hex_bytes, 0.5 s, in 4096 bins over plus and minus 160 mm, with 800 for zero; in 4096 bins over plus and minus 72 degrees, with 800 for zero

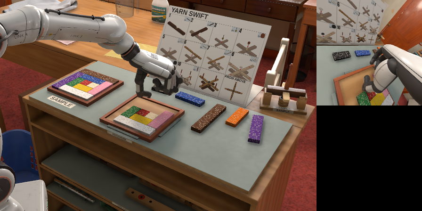R 11 639 1108, 8 100 3, 99 -8 12, 31, tips 22 30 157, 23 103 159, 9 62 104, -14 58 88, -30 55 81. Base. Camera 1563, 1 52 85, 100 -1 0

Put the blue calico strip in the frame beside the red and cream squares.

911AAC85284E817531C548008008008008008008008008008037FB8257FD80F812800800800
